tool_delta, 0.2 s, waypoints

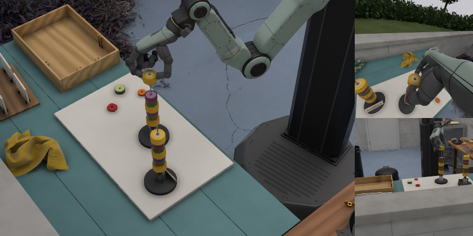R -102 1235 1277, -6 91 -41, -99 0 17, 23, tips 22 27 129, 22 85 130, 8 53 80, -13 50 71. Camera 2275, -1 74 67, 100 1 0

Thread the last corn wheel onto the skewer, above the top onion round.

R494500513499500500497t500501499i501497499m500500500r500500500
